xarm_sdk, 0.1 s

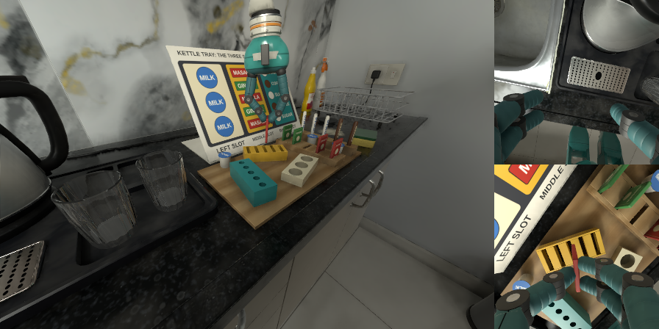R 462 -337 120, -6 -5 -100, -72 -69 8, 1, tips 0 -9 146, 12 9 147, -12 9 147. L 410 208 219, 1 0 -100, 19 -98 1, 70, tips 0 44 146, 12 -42 147, -12 -42 147. Base. Head -38 30. Camera 179 -56 214, 68 -53 -50, -62 -79 0
right.set_servo_cartesian([461.6, -336.5, 120.3, 175.4, 0.1, -46.4])
right.set_gripper_position(8)
right.move_thumb(0.0, -9.2, 145.5)
right.move_index(11.5, 8.6, 146.8)
right.move_middle(-11.5, 9.5, 146.5)
left.set_servo_cartesian([410.2, 207.5, 218.8, 179.6, -0.7, 10.8])
left.set_gripper_position(470)
left.move_thumb(0.0, 44.3, 145.7)
left.move_index(11.5, -42.5, 147.0)
left.move_middle(-11.5, -42.5, 146.8)
base.move(0.0, 0.0, 0.0)
head.move(-38.0, 30.0)

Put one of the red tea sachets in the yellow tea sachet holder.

right.set_servo_cartesian([476.0, -302.1, 117.3, 175.4, 0.1, -34.4])
right.set_gripper_position(0)
right.move_thumb(0.0, -0.8, 141.9)
right.move_index(11.5, 2.3, 144.0)
right.move_middle(-11.5, 2.8, 143.9)
left.set_servo_cartesian([410.1, 207.5, 218.9, 179.5, -0.7, 10.8])
left.set_gripper_position(473)
left.move_thumb(0.0, 44.6, 145.8)
left.move_index(11.5, -42.8, 147.0)
left.move_middle(-11.5, -42.8, 146.8)
base.move(0.0, 0.1, 0.0)
head.move(-37.9, 30.0)
